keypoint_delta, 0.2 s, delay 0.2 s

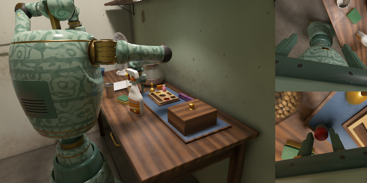R -37 513 1213, 0 100 0, 99 0 -16, 39. L -375 171 1169, 0 100 0, 95 0 -31, 110. Base. Camera 560, -4 39 92, 100 9 0

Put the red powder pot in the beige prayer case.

R500504500504500499495500501 L500500500
